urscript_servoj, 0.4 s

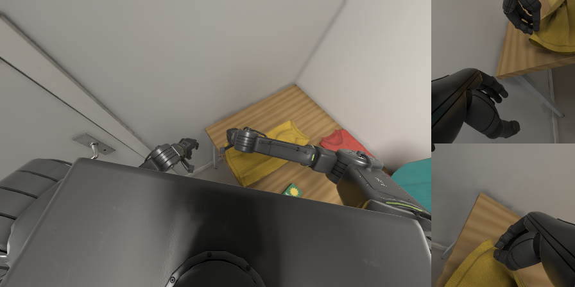R joints 45 30 -88 112 16 -71 66, 394 -7 867, -7 -3 -100, 92 39 -8, 0, tips 14 36 103, 17 49 105, 4 47 105, -10 43 102, -23 44 92. L joints -23 33 -25 135 0 -64 29, 314 152 874, 0 0 -100, -97 24 0, 39, tips 13 -13 104, 18 -65 106, 3 -65 106, -11 -66 102, -23 -67 92. Torso joints 831. Base. Camera 111 11 1478, 40 7 -91, 18 -98 0
servoj([0.7803, 0.5161, -1.5383, 1.9557, 0.2823, -1.2402, 1.1564]) # right
rq_move(255) # right
set_thumb([0.014, 0.036, 0.103]) # right
set_index([0.017, 0.049, 0.105]) # right
set_middle([0.004, 0.047, 0.105]) # right
set_ring([-0.010, 0.043, 0.102]) # right
set_little([-0.023, 0.044, 0.092]) # right
servoj([-0.4037, 0.5811, -0.4317, 2.3488, 0.0069, -1.1240, 0.4982]) # left
rq_move(131) # left
set_thumb([0.013, -0.013, 0.104]) # left
set_index([0.018, -0.065, 0.106]) # left
set_middle([0.003, -0.065, 0.106]) # left
set_ring([-0.011, -0.066, 0.102]) # left
set_little([-0.023, -0.067, 0.092]) # left
set_torso([0.831])
set_base([0.000, 0.000, 0.0000])

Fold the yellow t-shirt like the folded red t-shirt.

servoj([0.7578, 0.5643, -1.5547, 2.0122, 0.1693, -1.1757, 1.1588]) # right
set_thumb([0.014, 0.046, 0.099]) # right
set_index([0.017, 0.042, 0.103]) # right
set_middle([0.004, 0.044, 0.104]) # right
set_thumb([0.013, -0.014, 0.104]) # left
set_little([-0.023, -0.066, 0.092]) # left
set_base([0.000, 0.000, 0.0002])
